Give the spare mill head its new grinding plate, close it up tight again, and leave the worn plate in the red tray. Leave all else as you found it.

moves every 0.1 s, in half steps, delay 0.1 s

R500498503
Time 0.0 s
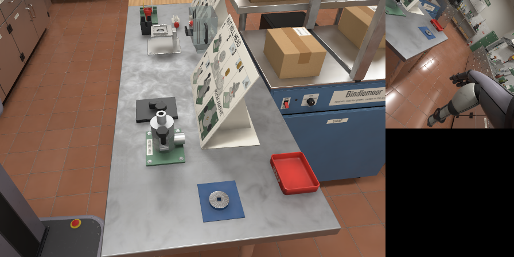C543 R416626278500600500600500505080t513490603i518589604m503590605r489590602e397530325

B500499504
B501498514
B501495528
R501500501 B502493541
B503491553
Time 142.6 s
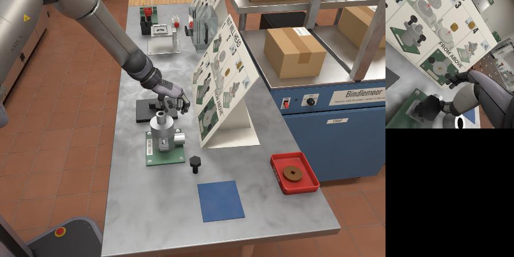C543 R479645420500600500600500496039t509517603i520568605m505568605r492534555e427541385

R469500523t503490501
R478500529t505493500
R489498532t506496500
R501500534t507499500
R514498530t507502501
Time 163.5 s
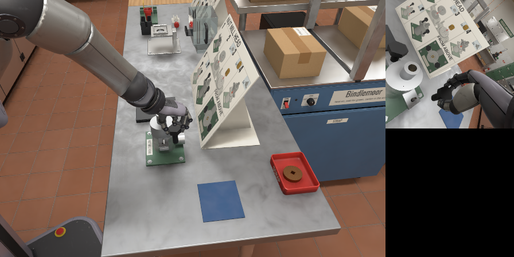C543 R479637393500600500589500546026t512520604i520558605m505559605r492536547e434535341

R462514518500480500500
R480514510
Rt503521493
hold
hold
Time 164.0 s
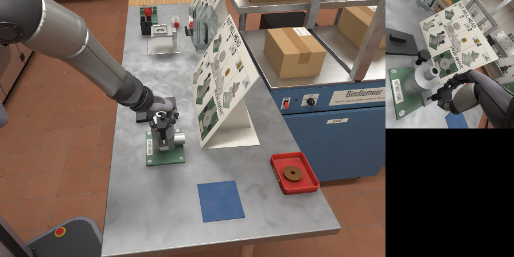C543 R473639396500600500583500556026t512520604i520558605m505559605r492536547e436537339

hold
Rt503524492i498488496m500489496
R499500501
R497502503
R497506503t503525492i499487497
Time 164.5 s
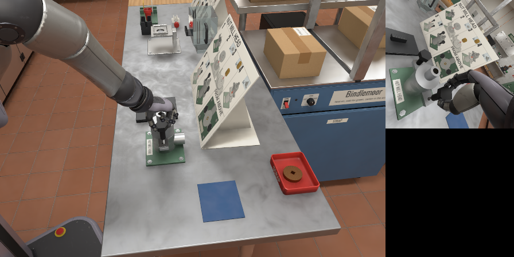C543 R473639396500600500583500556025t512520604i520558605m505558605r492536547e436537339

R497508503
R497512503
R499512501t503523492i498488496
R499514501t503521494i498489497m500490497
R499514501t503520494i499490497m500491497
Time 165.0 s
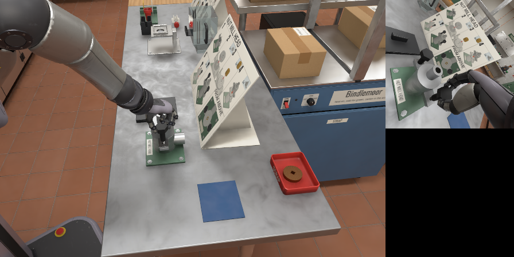C543 R473641397500600500583500556025t512520604i520558605m505559605r492536547e438539339

R499514501t503519494
R499510501
R499506501
Rt502521494i498489497
Rt503523493i498488497m499489496
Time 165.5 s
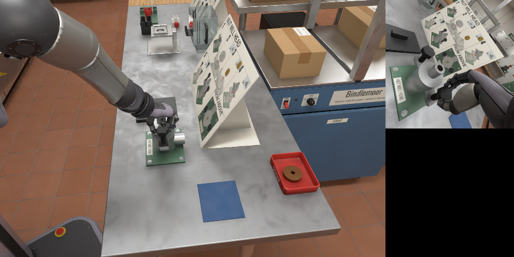C543 R473643396500600500583500556026t513520604i520558605m505559605r492536547e440541338

Rt503525492
Ri499487496
R496500501500510500500t503524492
R496500501500538500500e503502519
R494500500500566500500t503523493i498488497
R494500500500586500500
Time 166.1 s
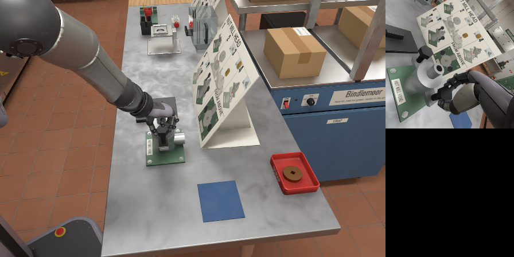C543 R473643396500600500588500547025t511520604i521558605m505559605r492536547e440541339

R496500501499590501500t503515496i499492498m500493498
R497500500499572501500t501503499i500498499m500498499
R499500501499550499500t500499500i501501500m500501500e504504540
R506502500t500497500i500502500m500502500
R513502499500512500500t500497500i500503500m500503500
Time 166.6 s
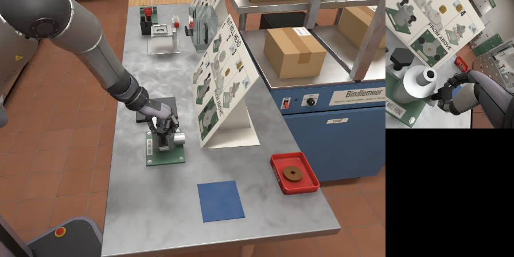C543 R473644396500600500600500498030t511518604i521560605m505561605r492536547e441541351

R521500499t501495500i500505500m500505500r500500501
R524500502500502500500t501492500i500508500m500507500r500499504
R521500511t502494500
R516502521t502497500r500499504
R519502523t503501500r500499504
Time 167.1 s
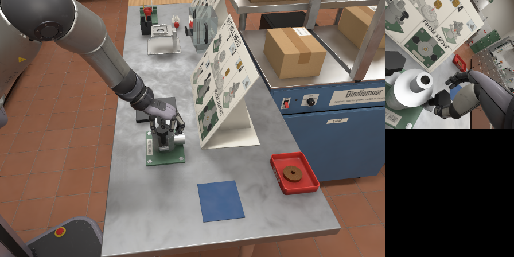C543 R477644397500600500600500496050t510505604i521568605m505568605r492535550e442542351

R523504522t504505501i499500500r500499504
R531502513t504507501r500499503
R534502501t502509500
R530502489t500511500r500500501
R525502477t498512500
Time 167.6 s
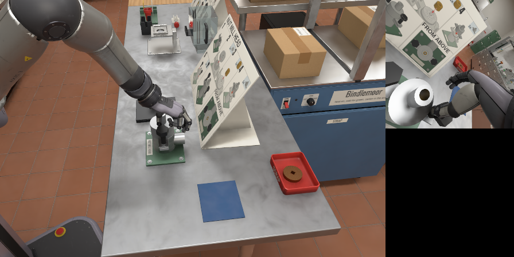C543 R482644400500600500600500496051t518505604i520568605m505569605r492534555e443543353

R515500470t495511500
R506500462t492508500
R492502461t490503500
R479502468t489498500
R468502477t490493500
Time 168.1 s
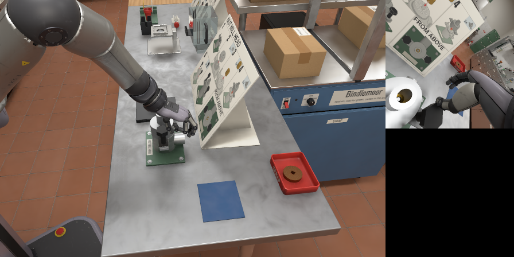C543 R484644393500600500600500495034t514521604i520568605m505569605r492534555e443543349

R462500491t493490500
R462500503t497489500
R465500513t501489500
R472498523t503490500
R482498530t505492500
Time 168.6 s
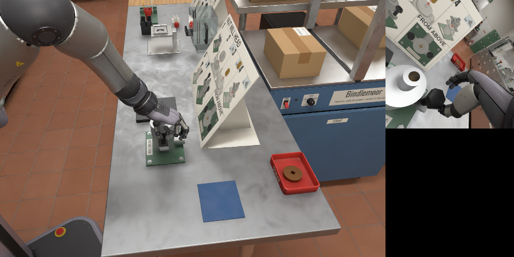C543 R478645393500600500600500496044t505511603i520568605m505569605r492534555e442542348

R493498534t507495501
R504498534t508498501
R514498530t508501501
R522498524t508505501
R529498514t506507501
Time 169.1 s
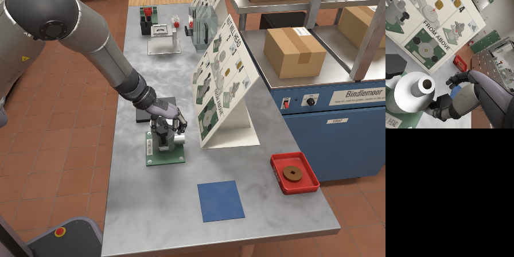C543 R478645399500600500600500496054t512501604i520568605m505569605r492534555e442542353

R531500501t504509501
R530500489t501510500
R525500480t498511500
R515500470t495510500
R506500465
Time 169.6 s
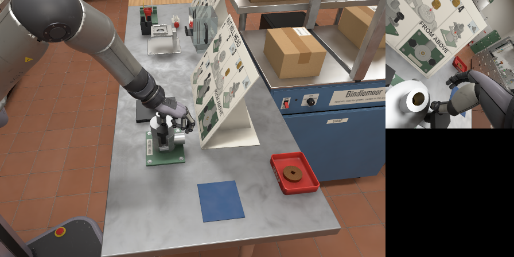C543 R484645399500600500600500496046t521510605i520568605m505569605r492534555e443544353

R490500463t491503500
R479500468t490498500
R467502476t489494500
R462502488t491490500
R460500501t494487500e499498496
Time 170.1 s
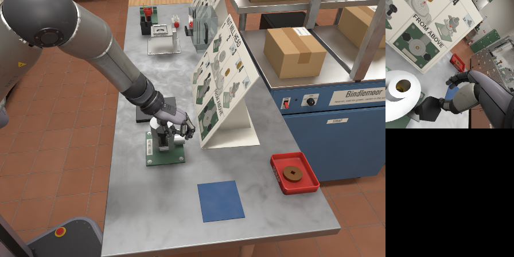C543 R482645392500600500600500496035t511521604i520568605m505569605r492534555e442543348

R465500513t499487500e500500503
R475498523t502489500
R485498528t504492500
R491498522t506495500
R495498515t507498501
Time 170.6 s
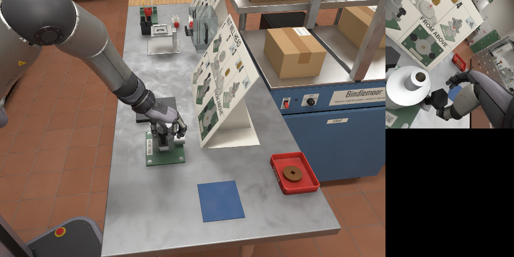C543 R477645395500600500600500496051t506505603i520568605m505569605r492534555e442542350

Rt508501501
Rt508503501
Rt507505501
Rt506506501
Rt505507501
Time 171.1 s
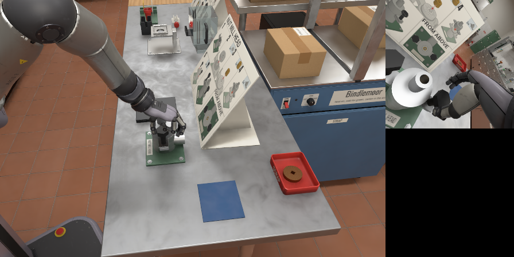C543 R477645396500600500600500496052t513504604i520568605m505569605r492534555e442542350

Rt504508500
Rt503509500
R501500504t502510500
R504500513t501511500
R509500522
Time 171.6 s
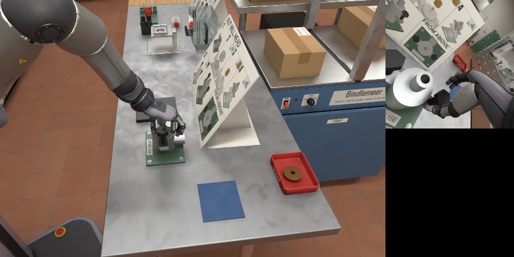C543 R477645396500600500600500496050t514505605i520568605m505569605r492534555e442542351

R517500525t501512499
R526500522t501512499
R532500511t500513499
R534498499
R530498486t497509499
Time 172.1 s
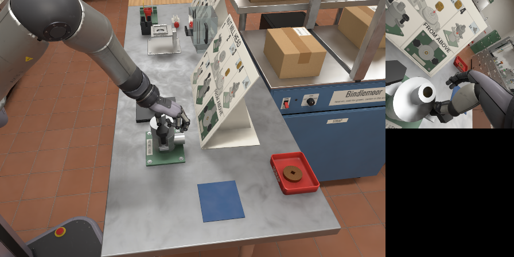C543 R480645400500600500600500496044t517512604i520568605m505569605r492534555e443543353

R524498476t496506499
R514500468t494502500
R504500466t493498500
R492500467t493495501
R479500471t494492501
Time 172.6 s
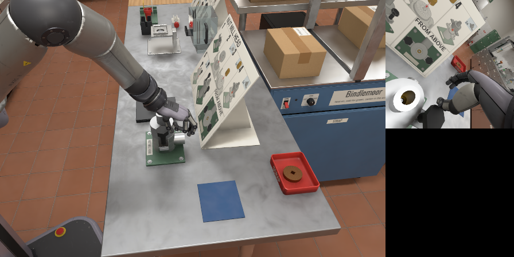C543 R485645396500600500600500496035t515521603i520568605m505569605r492534555e443544350

R470500479t495490501
R464500490t497488501
R462500503t499487500
R464498514t502488500
R473498524t504490500
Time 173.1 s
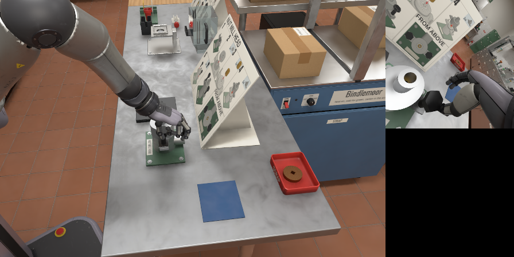C543 R480645392500600500600500496044t507512604i520568605m505569605r492534555e442542347

R482498530t505494500
R494498532t507497500
R504498534t507500500
R516500529t507503501
R526500522t506505501
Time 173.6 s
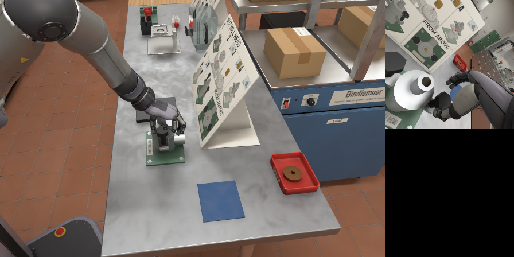C543 R477645398500600500600500496053t511503604i520568605m505569605r492534555e442542352

R531500510t504507501
R533500497t502509500
R530500486t500510500
R524500476t497510500
R514498468t494509500e503502470
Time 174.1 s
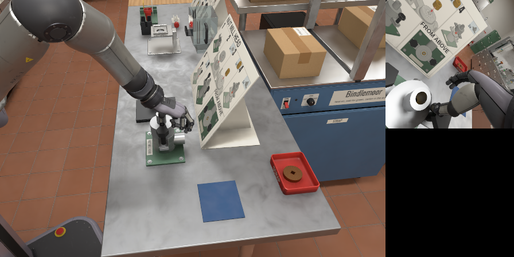C543 R483645399500600500600500496047t520509604i520568605m505569605r492534555e443544353

R503498462t493507500e501500466
R489500464t491502500
R477502469t490498500
R467502479t491494500
R462500488t493490500
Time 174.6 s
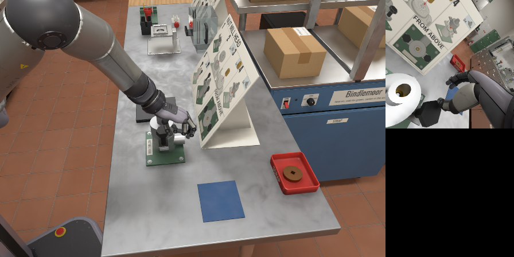C543 R483645393500600500600500496035t511521604i520568605m505569605r492534555e443543347

R462500503t496488500
R465500515t500488500
R473500524t503490500
R483500532t505492500
R494498535t507495501
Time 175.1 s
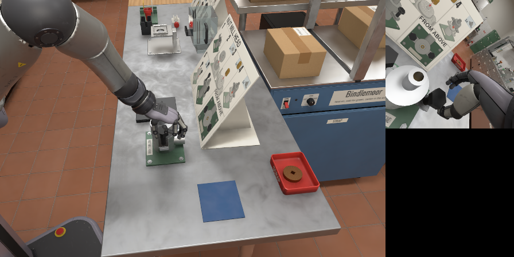C543 R478645394500600500600500496047t505508603i520568605m505569605r492534555e442543348

R506498536t509498501
R517498528t511501501
R518498519t513504502
R490498501t515507502
R465498489t517511501
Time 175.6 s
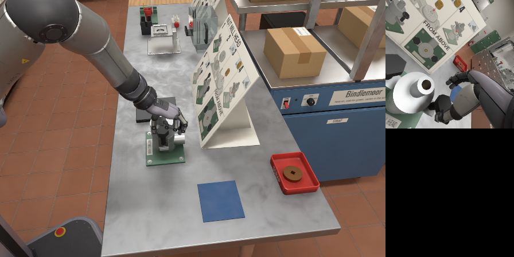C543 R478645398500600500600500497057t506499604i520568605m505569605r492534555e443543352

R461500487t516514501
R471500489t503508500
Rt495502500
Rt493499500
hold
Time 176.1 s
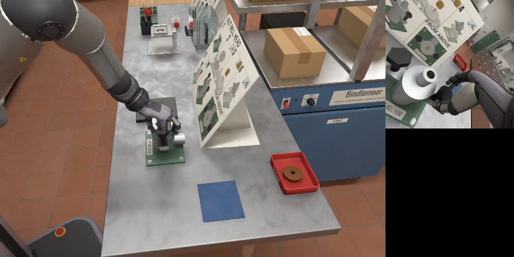C543 R473645396500600500600500496045t516511605i520568605m505569605r492534555e442542351

Rt497499500
hold
R497496503
R496496501500476500500
R496496501500436500500e498500445
R497496500500418500500
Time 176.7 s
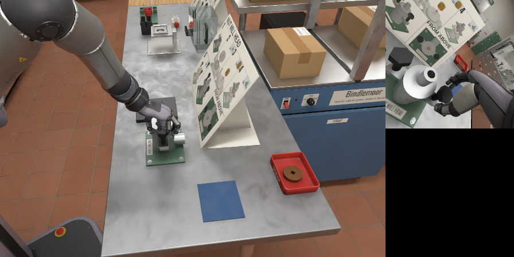C543 R473645396500600500600500502045t513510605i520568605m505569605r492534555e442542350

R499496499500426500500t500501500i500499500m500499500
R497498500500452500500t500509500i500491500m500491500
Rt500512500i500488500m500488500
R497500503500494500500t500511500i500489500m500489500
R499498501500502500500t501511497i500496499m500495498r500500499
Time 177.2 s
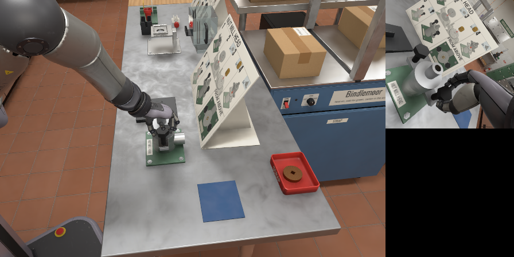C543 R473644396500600500592500540029t513519605i520560605m505560606r492534555e441542341

R496498501500528500500t502524491i499489496m500490495r500500498
R493500501499566499500t504537482i498482494m499483492e504498548
R493498501499598499500t505538481i498481493m499481491r500500498
R493498501499616499500t507539480i497478492m499477490r500500498
R494498503499624501500t510538481r500500498
